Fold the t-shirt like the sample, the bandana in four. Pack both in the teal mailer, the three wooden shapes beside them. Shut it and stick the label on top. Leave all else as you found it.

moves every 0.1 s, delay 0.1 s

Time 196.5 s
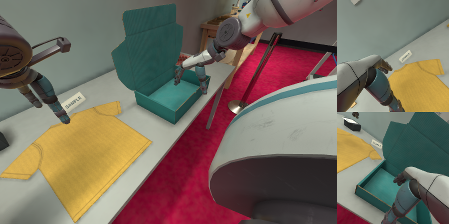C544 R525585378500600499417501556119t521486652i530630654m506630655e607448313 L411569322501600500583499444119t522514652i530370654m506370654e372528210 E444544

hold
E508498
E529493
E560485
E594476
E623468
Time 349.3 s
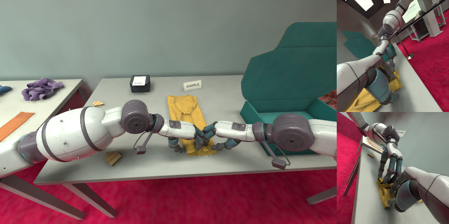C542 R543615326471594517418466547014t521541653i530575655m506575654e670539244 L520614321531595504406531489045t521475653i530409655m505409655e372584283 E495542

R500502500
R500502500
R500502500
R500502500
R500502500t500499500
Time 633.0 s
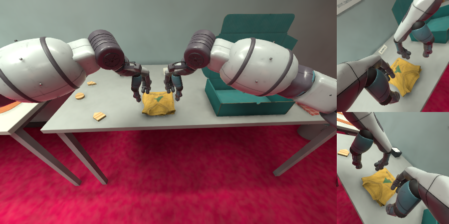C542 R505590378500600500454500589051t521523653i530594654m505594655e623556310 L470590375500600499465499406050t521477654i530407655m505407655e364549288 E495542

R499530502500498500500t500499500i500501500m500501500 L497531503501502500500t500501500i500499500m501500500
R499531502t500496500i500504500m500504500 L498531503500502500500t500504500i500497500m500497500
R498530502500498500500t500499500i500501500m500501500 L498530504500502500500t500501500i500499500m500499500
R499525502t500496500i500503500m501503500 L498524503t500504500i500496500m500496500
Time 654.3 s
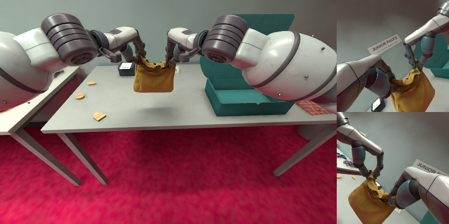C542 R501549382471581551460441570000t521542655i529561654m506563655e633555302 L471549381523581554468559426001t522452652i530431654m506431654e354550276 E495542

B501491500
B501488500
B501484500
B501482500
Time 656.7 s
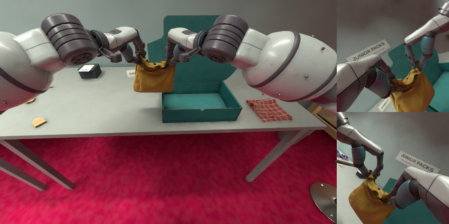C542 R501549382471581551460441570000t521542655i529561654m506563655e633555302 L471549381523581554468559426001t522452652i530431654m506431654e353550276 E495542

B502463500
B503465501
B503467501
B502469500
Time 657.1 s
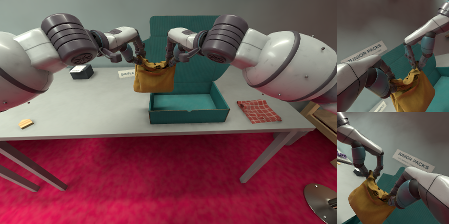C542 R501549382471581551460441570000t521542655i529561654m506563655e633555302 L471549381523581554468559426001t522452652i530431654m506431654e353550276 E495542

B502471500
B502474500
B501477501
B501479500
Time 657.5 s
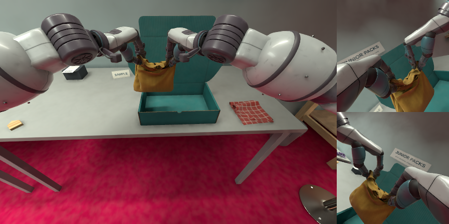C542 R501549382471581551460441570000t521542655i529561654m506563655e633555302 L471549381523581554468559426001t522452652i530431654m506431654e353550276 E495542

B501482500
B501485500
B501488500
B501491500
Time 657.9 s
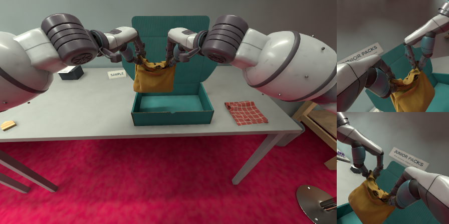C542 R501549382471581551460441570000t521542655i529561654m506563655e633555302 L471549381523581554468559426001t522452652i530431654m506431654e353550276 E495542

B501495500
B500498500
hold
hold
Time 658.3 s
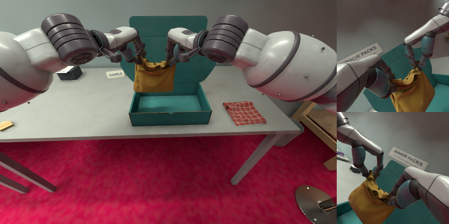C542 R501549382471581551460441570000t521542655i529561654m506563655e633555302 L471549381523581554468559426001t522452652i530431654m506431654e353550276 E495542

hold
hold
R501502505 L501502505
R502504510 L501505510
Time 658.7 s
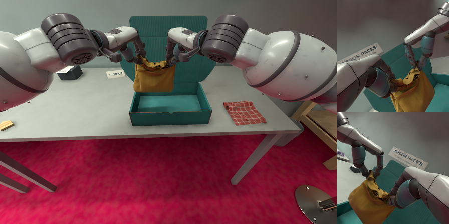C542 R501549383471581551460441570000t521542655i529561654m506563655e633556302 L471549382523581554468559426001t522452652i530431654m506431654e354550276 E495542

R503508515 L502508515
R503510519 L503510518
R503512520 L503512519
R503512520500501500500 L502513519
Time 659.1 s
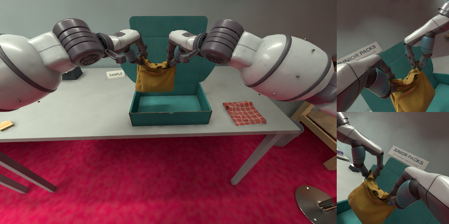C542 R502553390471581551460441570000t521542655i529561654m506563655e632558302 L473553389523581554468559426001t522452652i530431654m506431654e357552279 E495542

R503514518 L502514518
R502515517e497504501 L501514517500501500500e506505506
R501516516 L500516517e505505505
R500515516 L500516516e505507504
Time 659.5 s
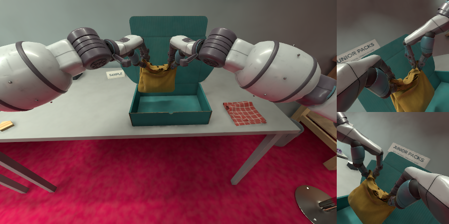C542 R503558397471581551460442571000t521542655i529561654m506563655e631559303 L473558395524581553467558426001t522452652i530431654m506431654e359555282 E495542

R499517515 L500519514e505508504
R499517514 L499517514
R500520513 L499519513
R500520512 L499519512
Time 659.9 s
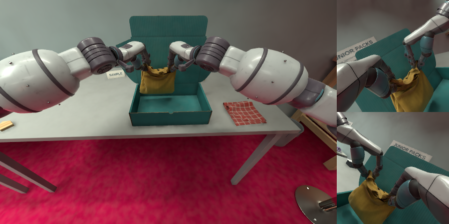C542 R502566403471581551460441571000t521542655i529561654m506563655e629563304 L473566402524581553467558426001t522452652i530431654m506431654e361558284 E495542

R500521510 L499521509
R499521506 L500521507
R500522501e500509497 L500522502
R500521497499500500500 L501522497
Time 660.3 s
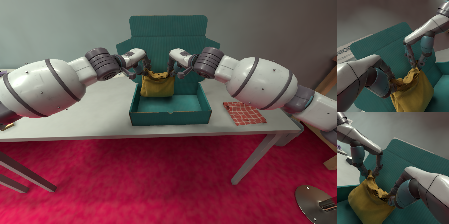C542 R502575406471581551460441571000t521542655i529561654m506563655e628568303 L473575405524581553467558426001t522452652i530431654m506431654e363563283 E495542

R501520493499500499500 L500520492499500501500
R500519489498500499500 L501519488498500501500e497503495
R501516485498500498500 L501516485497500501500e495501494
R501514482497500498500 L501514482497500501500
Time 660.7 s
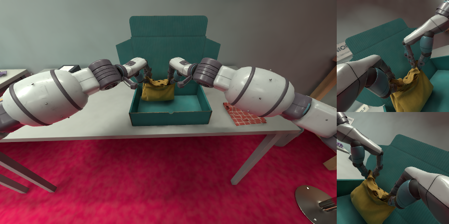C542 R502583402472583549459444572000t521542655i529561654m506563655e629571301 L473583400523583551467556424001t522452652i530431654m506431654e362566281 E495542

R501513481497500498500 L501512481496500502500
R500512482496500498500 L501512482496500502500
R500513482496500498500 L502512482496500502500
R500514482495500498500 L501514483495500502500
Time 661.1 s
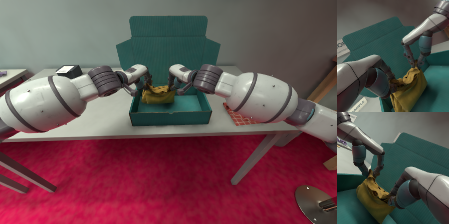C542 R503588394475586545458448575000t521542655i529561654m506563655e631572299 L473589392521586547465552422001t522452652i530431654m506431654e360567279 E495542

R500515483495500497500 L501514484494500502500t503475490
R500514484494500497500e502496499 L501515484494500503500
R500515484493500496500e501494501 L501516484493500503500
R501515485493500496500e500494502 L501516485492500503500m501509496
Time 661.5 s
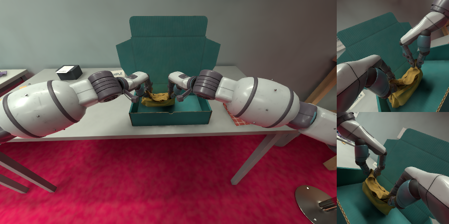C542 R503594388478589539457455578000t521542655i529561654m506563655e632572298 L474594386518589541464545418000t522452652i530431654m506431654e359568278 E495542

R500517485492500495500 L501516486492500504500
R500516487492500495500 L502516486492500504500e501492504
R499516488491500495500 L502517487491500504500i499517493
R500517489491500495500 L501516489490500504500
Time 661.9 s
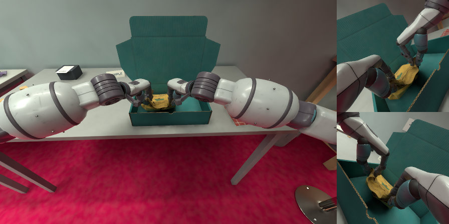C542 R503602381485595528454468583000t521542655i529561654m506563654e631570299 L474602379513595529462532413000t522452652i530431654m506432654e359565279 E495542

R500515491492500496500 L501514492491500504500
R500510494494500497500 L501510495494500503500
R499505497
L500502499
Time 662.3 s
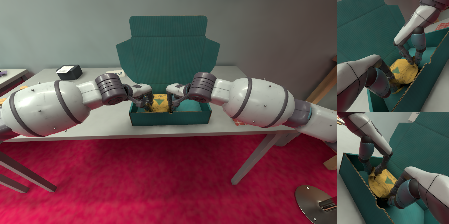C542 R503607378489597520453477585000t520542655i529561654m506562654e630570300 L474607376509597521461523411000t522452652i529431654m506432654e360564280 E495542

hold
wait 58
R501503498498500499500i500482492 L500503498497500501500
R502506497496500497500 L499506496495500502500
R502507496494500497500 L499507496494500502500
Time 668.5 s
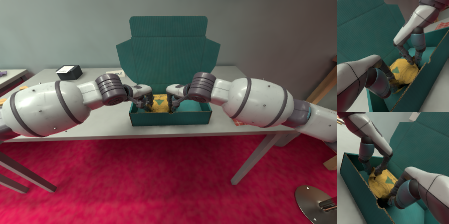C542 R504608377490598518452479585000t520542655i529562655m506563654e629570301 L474608376508598518461520410000t522452652i529431654m506432654e361564281 E495542

R501506496495500497500 L499506496495500502500
R501504497497500498500 L500503497497500502500i500517493
L500501499
hold
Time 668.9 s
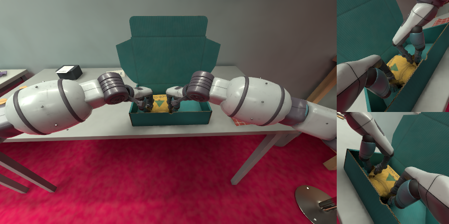C542 R504610375493599513452486586000t521543655i530563655m506563655e629569302 L474610374505599513460514409000t522453652i529431654m506432654e362563282 E495542

hold
R499499502t504536486 L500500502
R498499504t503530489i499485493m500492496 L501499503t502481493i500512495m500505497
R497499505t502515495i500501499m500500498 L502499504t500496498i500501499m499498499
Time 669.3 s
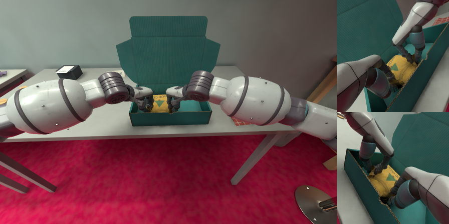C542 R504610376493599513452486586000t521543655i529563655m506563655e628569302 L474610375505599513460514409000t522453652i530432654m506432654e362563283 E495542

R498499504t501509498i501502500m500502500 L502498504t499502501i500497501m499496501
R498498503t501504498i501505500m501505500 L502498504t499507501i500493501m500493501
R498498503t501505498i501501499 L502498504t499506501i500495501m500496501
R498498503t500502498i500504498m501505499 L501498503t500508500i500494500m500494500
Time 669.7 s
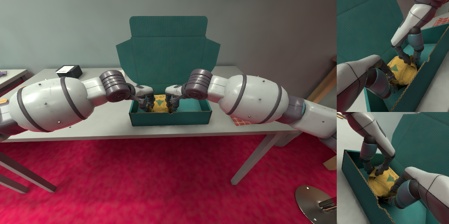C542 R503609378493599513452486586003t521545654i530569655m506568655e627569303 L475609376505599513460514409012t521458653i530426655m506426655e363563284 E495542

R500498502t500498498i500507498m500508499 L501498502t500507500i500494500m500494500
Rt500493498i500511498m500512499
Rt500488499i500512499m500512500
R500500500t500491501i500506501m500506501
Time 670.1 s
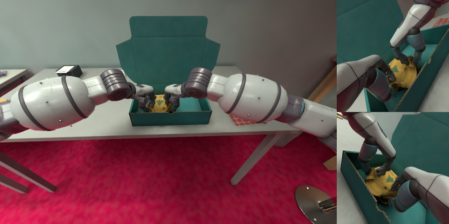C542 R503608378493599513452486586019t521540652i530579653m506580654e626569304 L475609377505599513460514409024t521464653i530420655m506420655e363563284 E495542

Ri500501502m500501501
Rt500504500i500502501m500499500
Rt501512498i500497499m500496499
Rt501517496i499494498m500495498
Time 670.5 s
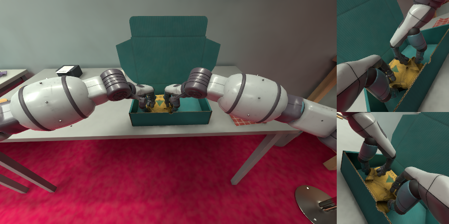C542 R503608378493599513452486586021t522539652i530582654m506581654e626569304 L475609377505599513460514409024t521465653i530420655m506420655e363563284 E495542

Rt501511498i499495499m500496499
Rt500504499
Rt500498501i500501500
R500497499t500495502i500502501m500501501 L499496499
R501493498t499491502m500502501e502493501 L499492498
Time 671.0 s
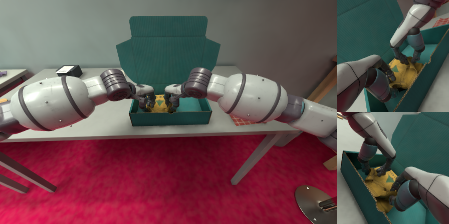C542 R503608378493599513452486586008t522549650i529577653m506577653e626569304 L475609377505599513460514409024t521465653i530420655m506420655e363563284 E495542

R502487496t499488502i500503501m500504501 L498487496t500501500i500499500m500499500
R503484495499500500500t499491502i501500501m500502501 L499485494499500500500t501500500e497488500
R502483492t500493501i501503501m500503501 L499484492498500500500t500501500i500499500m500499500
R501484490498500499500i500501500m500501500 L500484491498500501500
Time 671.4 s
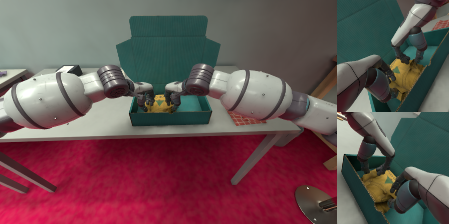C542 R504603377493599512452486587022t521537653i530580654m506580655e628565304 L474603375505599512460513409026t521465653i530419655m506419655e362559284 E495542

R501484491498500498500t500497500i500502500m500502500 L499484491498500501500t500502500i500499500m500499500
R501482494498500498500t500499500i499500500m499500500 L499483493498500501500t500501500
R502482495497500499500t500498500i500502500m500502500 L498482495497500501500t500502500i500498500m500498500
R503482498497500499500t500499500i500501500m500501500 L498482497496500501500t500501500i500499500m500499500
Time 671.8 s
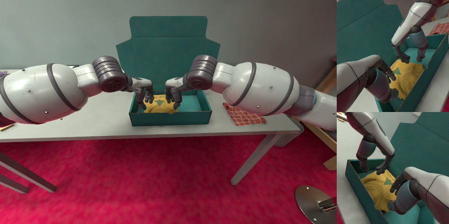C542 R505596373495599510452489587027t521534653i530581655m506582655e628562305 L474596371504599510460511409028t521466653i530418655m506418655e361555284 E495542

R504481500497500498500t500498500i500502500m500502500 L497481499496500501500t500502500i500498500m500498500
R503482500496499498500i500501500m500501500e498485505 L497481500497500502500t500501500i500499500m500499500
R503482500t500498500i500502500m500502500 L496482500497500502500t500502500i500498500m500498500
R504481500497500499500t500499500i500501500m500501500 L496482500497500501500t501500500i500499500m500499500
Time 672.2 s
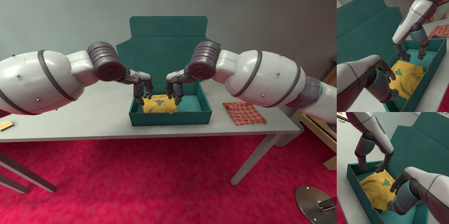C542 R506589373497600505451494587030t521533653i530583655m506583655e628556306 L473589371502600505460506409031t521468653i530416655m506416655e362551286 E495542

R506482500497501498500t500498500i500502500m500502500 L495482500497500501500t500502500i500499500m500499500e500486502
R505481501497500498500 L495482499497500501500t500501500i500499500m500499500
R504485501 L496484500498500501500t500501500
R503489501498500499500 L497489500498500501500
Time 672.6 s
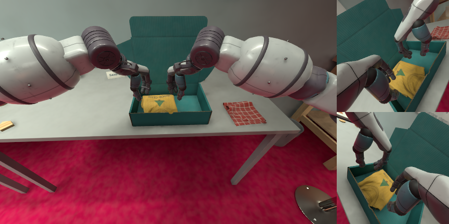C542 R508581373499600501451499587034t521531653i530585655m506585655e627553307 L471581370501600501460501408034t521469653i530415655m506415655e362546286 E495542

R502495500 L498494500
R501498500
L500500500
hold
